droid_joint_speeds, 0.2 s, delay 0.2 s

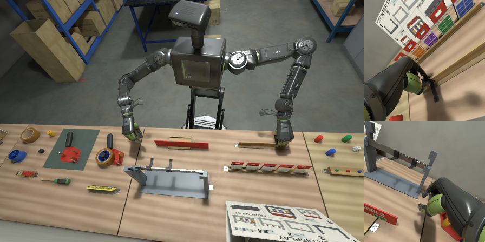R joints 27 57 -19 117 -120 58 -149, 504 -233 172, 20 36 -91, 95 17 27, 10, tips 15 29 124, 15 64 126, 6 43 74, -10 40 66, -22 39 60. L joints 63 112 -95 124 35 -31 56, 308 512 63, 3 15 -99, -98 -18 -6, 2, tips 15 -34 124, 16 -58 124, 7 -44 70, -10 -40 62, -21 -39 56. Torso joints 454. Base. Camera 854 229 1011, -50 -26 -83, -28 95 -13

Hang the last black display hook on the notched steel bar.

[0.00, 0.00, 0.00, 0.00, 0.00, 0.00, 0.00, 0.90, 0.000, 0.000, 0.000, 0.000, 0.000, 0.000, 0.000, 0.000, 0.000, 0.000, 0.000, 0.000, 0.000, 0.000, 0.000, -0.04, 0.03, 0.09, 0.02, 0.11, -0.02, -0.08, 1.00, 0.000, 0.000, 0.000, 0.000, 0.000, 0.000, 0.000, 0.000, -0.005, 0.000, 0.000, 0.000, 0.000, -0.001, -0.005, 0.000, 0.000, 0.000, 0.00]
